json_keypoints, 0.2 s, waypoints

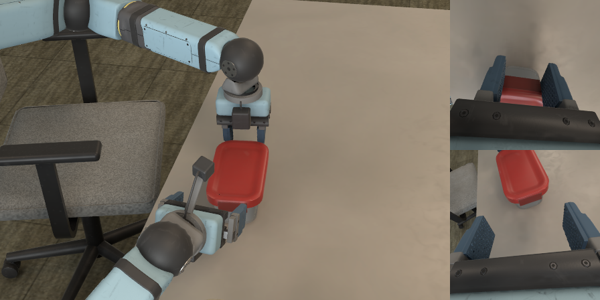R 587 242 116, 9 92 -39, 100 -9 0, 94. L 582 512 58, 0 0 -100, 99 11 0, 49. Camera 858 -589 898, -22 76 -61, 97 24 -5
{"right": {"points": [576.2, 131.8, 163.7, 529.8, 247.1, 116.6, 643.3, 236.3, 116.3]}, "left": {"points": [582.2, 511.1, 177.6, 616.6, 515.6, 57.6, 547.9, 507.8, 57.6]}}

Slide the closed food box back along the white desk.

{"right": {"points": [576.1, 131.7, 163.8, 529.7, 247.0, 116.7, 643.2, 236.1, 116.4]}, "left": {"points": [582.2, 511.5, 188.3, 611.8, 515.0, 68.3, 552.8, 508.4, 68.2]}}
